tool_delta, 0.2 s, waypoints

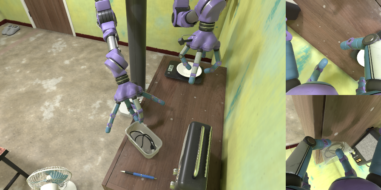R -21 677 483, 35 75 -56, 40 -67 -63, 24, tips 0 -22 179, 146 0 157, 0 22 179, -145 0 158. L 252 522 649, -1 98 -21, -91 8 41, 56, tips 0 38 168, 145 0 159, 0 -38 168, -146 0 157. Camera 720, 0 73 69, 100 0 0

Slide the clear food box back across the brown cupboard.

R489506505500500500501t500500500i500500500m500500500r500500500 L500500500500500500501t500500500i502500498m500500500r501500501
